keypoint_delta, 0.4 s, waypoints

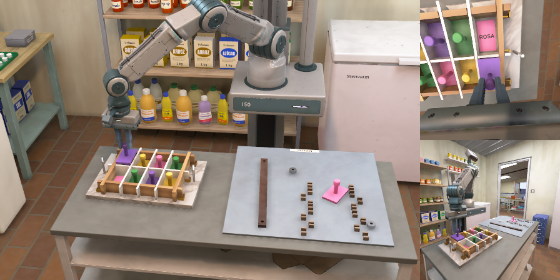R -305 900 1400, 0 100 0, -98 0 19, 18. Base. Camera 1009, -2 54 84, 100 3 0

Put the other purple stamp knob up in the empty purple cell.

R500510500483500504518500497 B500500500
